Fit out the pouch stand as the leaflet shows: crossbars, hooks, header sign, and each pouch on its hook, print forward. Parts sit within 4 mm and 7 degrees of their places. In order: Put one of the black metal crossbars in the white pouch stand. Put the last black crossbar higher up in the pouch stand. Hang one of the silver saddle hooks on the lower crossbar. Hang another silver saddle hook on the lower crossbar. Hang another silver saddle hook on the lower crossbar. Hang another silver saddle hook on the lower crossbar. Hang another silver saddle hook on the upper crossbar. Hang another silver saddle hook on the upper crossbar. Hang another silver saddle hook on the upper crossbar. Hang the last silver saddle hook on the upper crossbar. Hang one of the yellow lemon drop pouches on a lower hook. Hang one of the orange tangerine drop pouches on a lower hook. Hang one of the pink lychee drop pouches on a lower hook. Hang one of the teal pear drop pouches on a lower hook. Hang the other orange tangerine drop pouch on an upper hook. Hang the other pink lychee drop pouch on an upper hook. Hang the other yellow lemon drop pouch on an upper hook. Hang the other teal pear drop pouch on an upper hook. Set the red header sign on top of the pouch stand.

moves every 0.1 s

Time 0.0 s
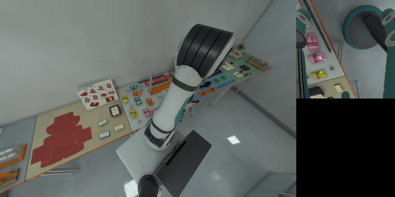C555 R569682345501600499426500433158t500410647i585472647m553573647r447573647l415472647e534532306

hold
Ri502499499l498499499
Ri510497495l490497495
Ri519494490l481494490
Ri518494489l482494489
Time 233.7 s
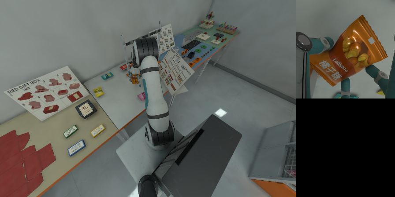C555 R470671431481598500403481486073t500456646i606465635m527536647r473536647l394466635e500555346

R524476522495533513500m499499500r501498500
R525476521494533514500t500502500m499499500
R526476522494533514500t500502500m498498500r502498500
R526476522494532515500
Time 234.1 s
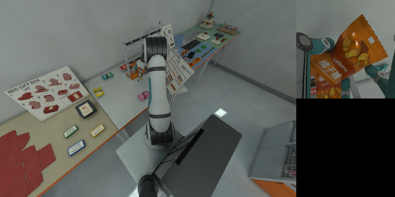C555 R480660441463593505414463535070t500457647i606465635m526535647r474535647l394466635e509555347

R526476523494531516500t500502500
R526476523494531517500t500502500
R526476523494531518500
R527476523494530519500i501500499m499499500l499500499
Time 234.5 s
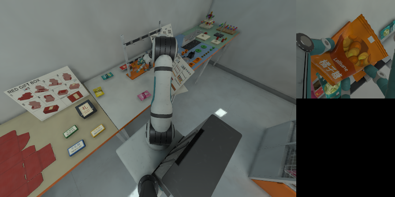C555 R490650452445582519451451572069t500458647i606465635m525535647r475535647l394466635e518555348

R528475524494529520500i502500499
R528475525493528521500i502500498l498499498
R527475525493528522500i502500499r501499500l498499498
R527475525493527523500
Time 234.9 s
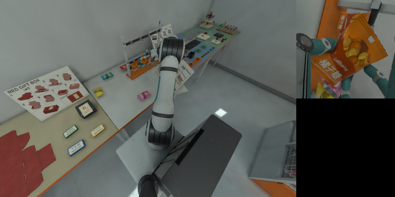C555 R502639464434565537502452588068t500458647i609465633m524534647r475534647l392465633e526557348

R527475524493526524500i501499499l498499499
R526475525494525526500i501499498
R525475525494524527500
R524475525493523527500i503499497l499500499
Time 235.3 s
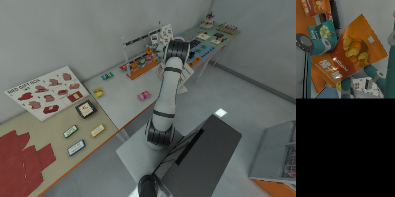C555 R513629475430544556549472583068t500458647i607465635m524534647r476534647l390464632e532560350

R522476526494521527500
R516480527495518525500
R510486525496514521500
R501493518498508512500
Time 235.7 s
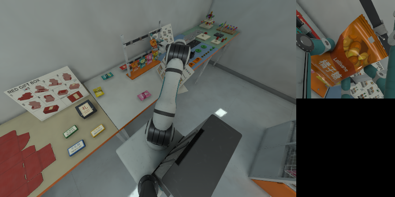C555 R519621486433527569571497570068t500458647i607465634m524534647r476534647l391465633e535565353

R495498510500503504500
R495499504
hold
hold
hold
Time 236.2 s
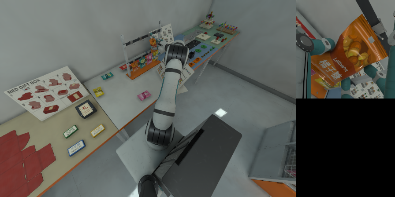C555 R518621490434525571573500568068t500458647i607465634m524534647r476534647l391465633e534566354

R500494502
R500490507
R500489508
R500491506501500500500i504499496
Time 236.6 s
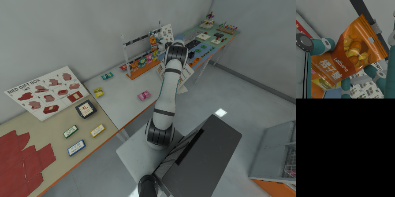C555 R518619492434525571573500568068t500458647i607465634m524534647r476534647l391465633e534568355

R500495504
R499498504
R498500504
R498499504
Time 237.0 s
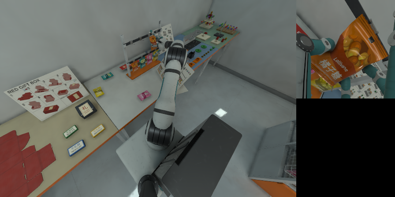C555 R517618495434524571573500568068t500458647i607465635m524534647r476534647l391465633e534570357

R499499503
R499499503
R499500503
R498500502
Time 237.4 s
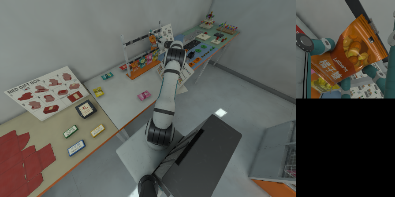C555 R517618497434524571573500568068t500458647i607465635m524534647r476534647l391465633e534572358

R497499503
R495499503
R494501504
R493501505
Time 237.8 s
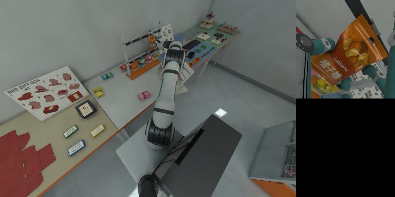C555 R515619499434524571573500568068t500458647i607465635m524534647r476534647l391465633e533574359

R492502506
R492502506
R495501503
hold
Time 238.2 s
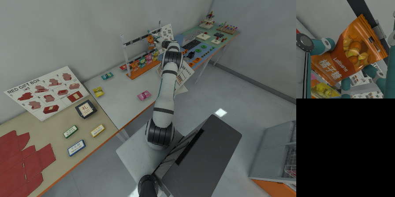C555 R512620502434524571573500568068t500458647i607465635m524534647r476534647l391465633e532578361

R500497498
hold
hold
hold
R500500499
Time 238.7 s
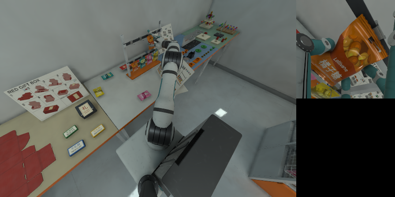C555 R512620502434524571573500568068t500458647i607465635m524534647r476534647l391465633e532577361

R500501499i504499497l496499497
Rt500498500m502502500r499501500
R500499498t500492500m505506500r495506500l497499497
Rt500489500i504499496m507509500r493509500l498499498
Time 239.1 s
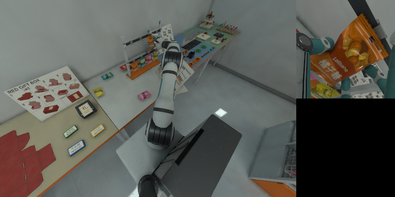C555 R512621502434524571573500568073t500455647i609465633m526537647r474536647l388464630e532578361

Rt500491500i504499496
hold
Ri502499498
hold
